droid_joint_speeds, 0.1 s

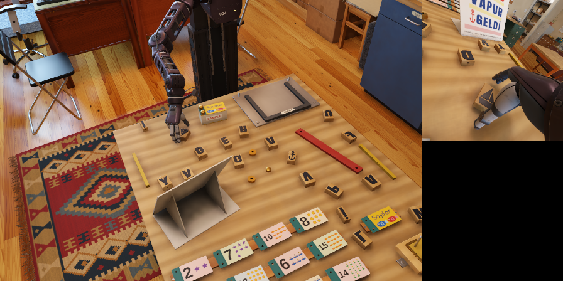R joints 58 51 -56 57 48 -52 57, 623 -448 24, 16 16 -97, 71 -70 0, 81, tips 13 -11 103, 20 89 104, 5 90 105, -8 34 56, -18 32 50. Torso joints 671. Base. Camera 1677 -696 1005, -68 24 -70, 39 92 -7

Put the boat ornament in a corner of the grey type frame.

[0.00, -0.01, 0.00, -0.01, 0.00, 0.00, -0.01, 0.00, 0.000, 0.000, 0.000, 0.000, 0.000, 0.000, 0.000, 0.000, 0.000, 0.000, 0.000, 0.000, 0.000, 0.000, 0.000, 0.000, 0.000, 0.000, 0.00]
